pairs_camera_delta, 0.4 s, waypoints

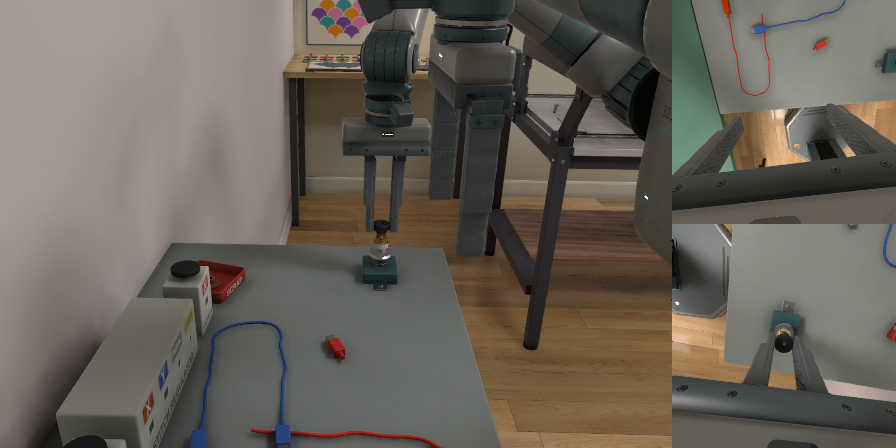R 73 -2 970, -1 92 40, -100 0 -3, 26. L 117 -11 600, 0 92 40, -3 -40 91, 128. Camera 483, 1 -92 -40

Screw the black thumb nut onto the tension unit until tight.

R: position x=+0 y=-1 z=+0 rotation rx=+0.5 ry=-15.7 rz=-7.5 grip=+15 | L: position x=+0 y=+0 z=+0 rotation rx=+0.0 ry=+0.0 rz=+0.1
